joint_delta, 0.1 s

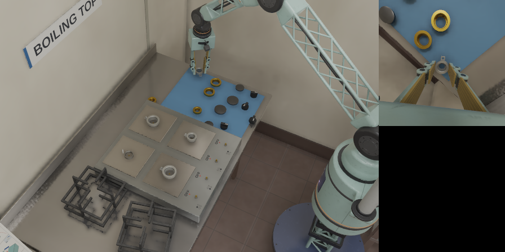R joints 20 56 79 0 45 -148, 906 -314 871, 0 0 -100, 79 62 0, 44. Torso joints 160. Camera 269 1171 2376, 26 -57 -78, -89 -45 3

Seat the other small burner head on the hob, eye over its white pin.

R483474515500511578490
